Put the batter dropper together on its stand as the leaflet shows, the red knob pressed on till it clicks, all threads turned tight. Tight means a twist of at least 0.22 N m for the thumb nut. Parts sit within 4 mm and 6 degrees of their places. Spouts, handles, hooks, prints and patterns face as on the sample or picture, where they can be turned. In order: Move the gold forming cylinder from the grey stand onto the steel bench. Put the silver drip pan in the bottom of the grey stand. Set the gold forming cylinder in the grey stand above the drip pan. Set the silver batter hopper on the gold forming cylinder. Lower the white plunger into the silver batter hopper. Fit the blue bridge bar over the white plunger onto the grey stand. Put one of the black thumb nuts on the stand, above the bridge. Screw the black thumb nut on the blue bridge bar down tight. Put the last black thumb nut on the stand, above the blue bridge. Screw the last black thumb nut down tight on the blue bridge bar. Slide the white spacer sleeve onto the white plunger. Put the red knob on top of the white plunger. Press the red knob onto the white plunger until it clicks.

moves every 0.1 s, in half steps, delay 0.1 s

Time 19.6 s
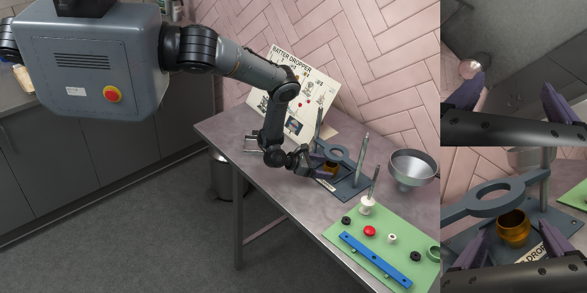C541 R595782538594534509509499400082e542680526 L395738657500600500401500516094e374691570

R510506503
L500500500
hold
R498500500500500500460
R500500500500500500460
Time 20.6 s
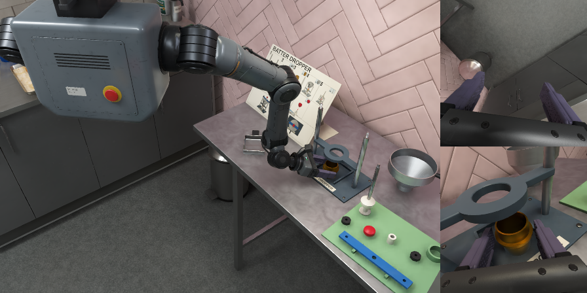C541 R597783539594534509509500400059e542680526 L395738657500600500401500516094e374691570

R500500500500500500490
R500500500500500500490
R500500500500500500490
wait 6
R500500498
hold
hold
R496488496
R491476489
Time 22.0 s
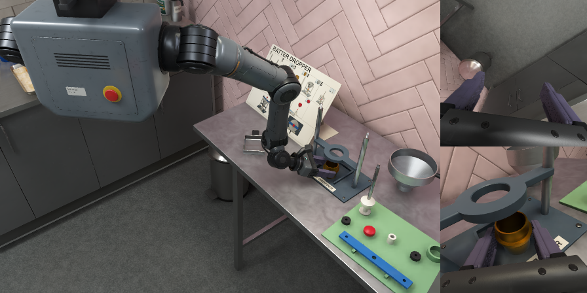C541 R596782538593534509509499400059e543679526 L395738658500600500401500516094e374691570

R476474470
R455482456500498500500
R432486467500490500500
R420484494500482498500
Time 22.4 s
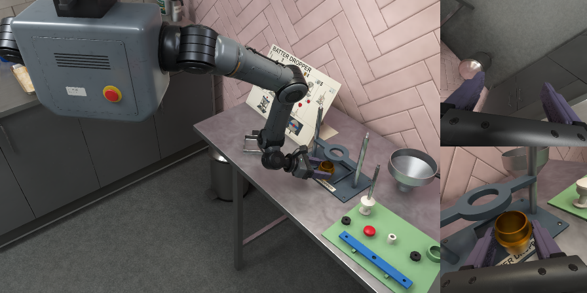C541 R586778531593535512513499401059e547677520 L395738657500600500401500516094e374691570

R415486531500476498500
R417492558500474498500
R418502570502476498500
R423510566502480498500
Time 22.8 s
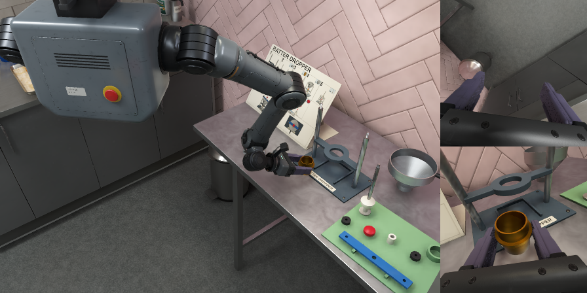C541 R568776541589534529531500405059e544681519 L395738658500600500401500516094e374691570

R438520551
R459524535
R480516519
hold
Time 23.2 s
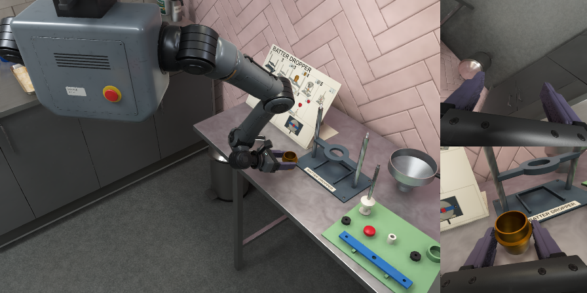C541 R558781550588534533535500406059e537687522 L395738658500600500401500516094e374691570

hold
R502498500
hold
hold
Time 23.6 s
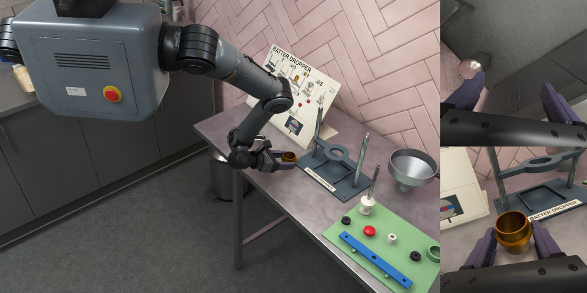C541 R558781549588534533535500406059e537687523 L395738657500600500401500516094e374691570

R500502500
R500506502
R500508502
R500508502
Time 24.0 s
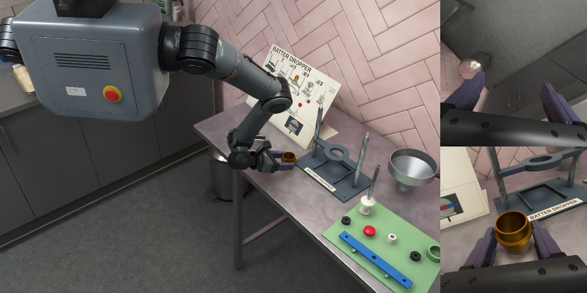C541 R558782550588534533535500406059e536687524 L395738657500600500401500516094e374691570

R500508500
R500508500
R502508500
R502508500
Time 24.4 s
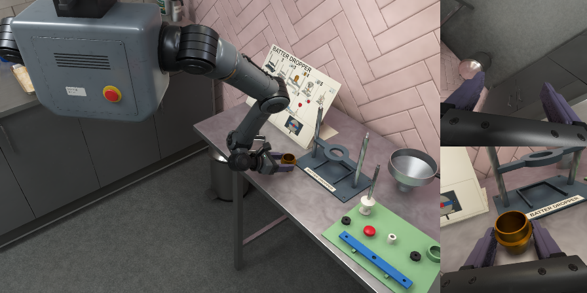C541 R558784550588534533535500406059e534688525 L395738657500600500401500516094e374691570

R500506500
hold
hold
R500502500500498500517
hold
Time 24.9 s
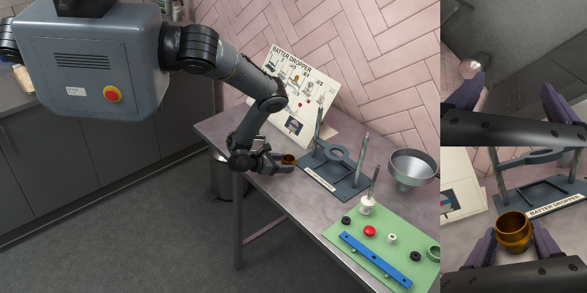C541 R558785550588534533535500406059e533688526 L395738657500600500401500516094e374691570

hold
hold
hold
hold
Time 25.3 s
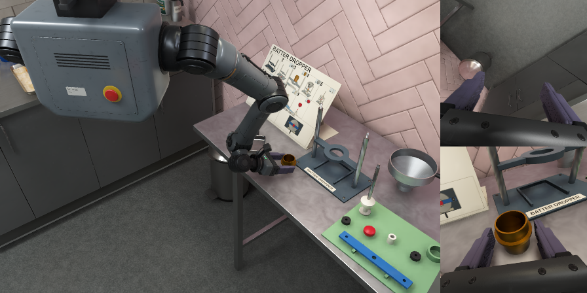C541 R558785550588534534536500407076e533689526 L395738657500600500401500516094e374691570

hold
hold
R479492490
R457484483498502504500
R455486484495506514500
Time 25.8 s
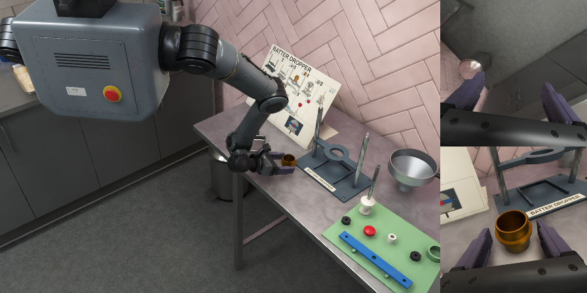C541 R555784549588534533535500406076e535690521 L395738658500600500401500516094e374691570

R466490497492512523460
R471490510492514529460
R471492514491514533460e535468489
R473494518491514533500e533466493
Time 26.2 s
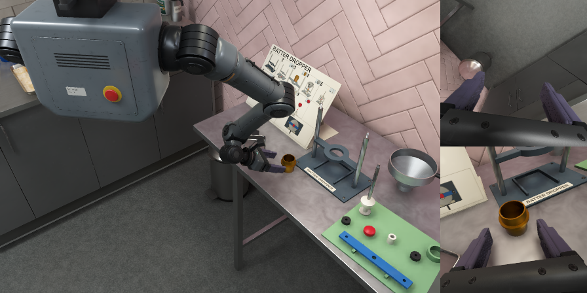C541 R547782548582552523527500404076e542685517 L395738658500600500401500516094e374691570

R474494520491512533500e524470498
R474494522493512534462
R476494524495514534500
R476494524495514534500
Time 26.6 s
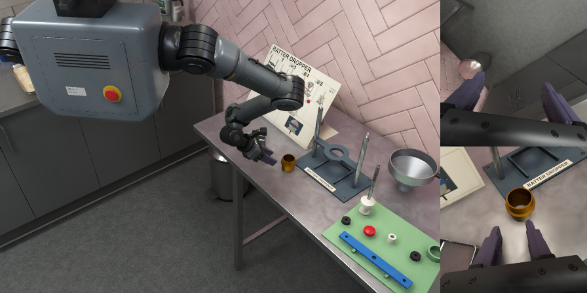C541 R541780553568572512517500402036e547678517 L395738657500600500401500516094e374691570

R476494526495514534500
R476494526495514534500
R476494526497514534500
R476496526497514534500
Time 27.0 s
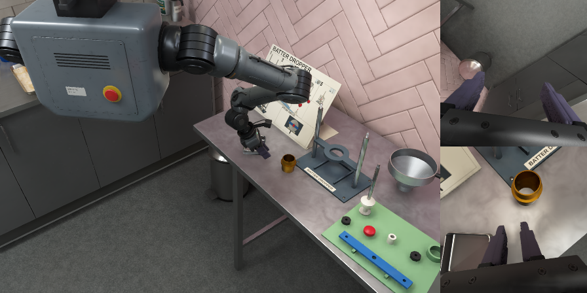C541 R536779559548587503507500400025e550673517 L395738658500600500401500516094e374691570

R476496528499514534500
R476494530501514532500
R476494528501514532500
R474496530501512534500
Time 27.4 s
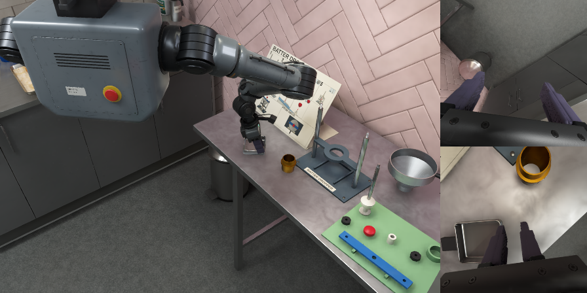C541 R530778565525597499496500400025e553670516 L395738657500600500401500516094e374691570

R476498530503512534500
R482500525504512528500
R487502517502508520500
R491502509501504510500
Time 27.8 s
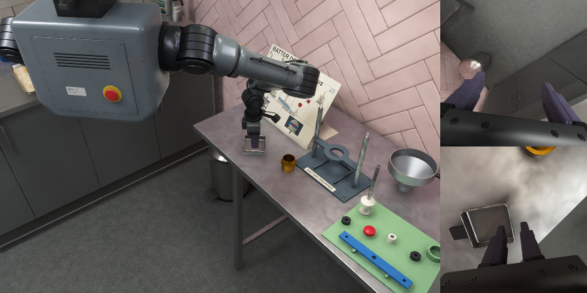C541 R525778570503600500487500401025e554669515 L395738657500600500401500516094e374691570

hold
hold
R500500500
R500502500
R502516500500498500500
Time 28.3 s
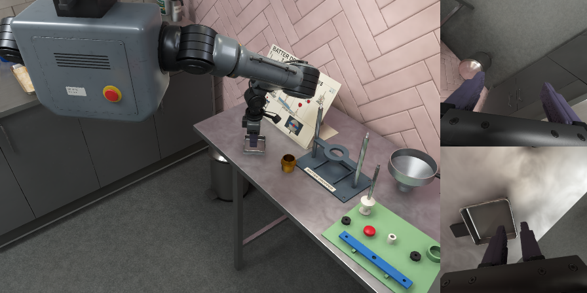C541 R525778571500600500486500401025e553669515 L395738657500600500401500516094e374691570

R504534498500496500500
R504550498500496500500
R502558498
R500546500
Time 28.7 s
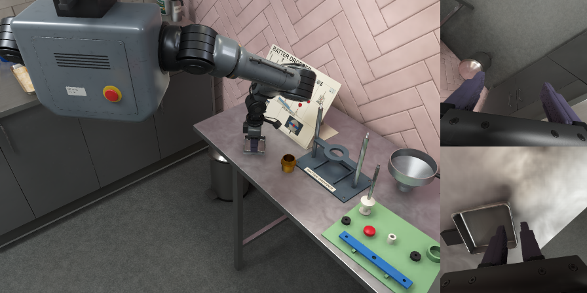C541 R525788571500600500488500401025e550674516 L395738657500600500401500516094e374691570

R500528500
hold
hold
R498500500
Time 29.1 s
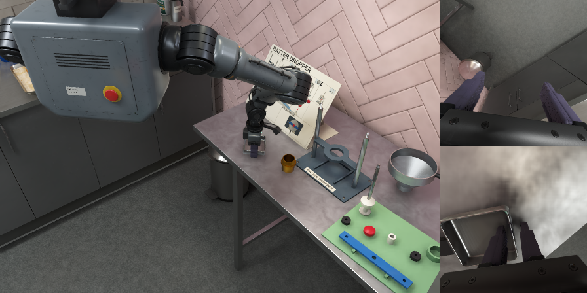C541 R525792571500600500488500401025e549676517 L395738658500600500401500516094e374691570

R500500500500500500475
R500500500
hold
hold
hold
